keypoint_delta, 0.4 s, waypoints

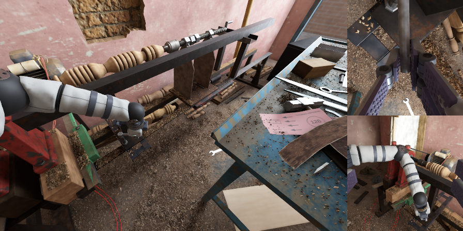R 130 -1 175, -100 7 7, 7 -5 100, 120. L -178 517 342, -21 94 26, -2 -27 96, 12. Camera 1116, 0 74 67, 100 0 0

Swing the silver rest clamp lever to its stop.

R500500501 L498503480504505487490495512
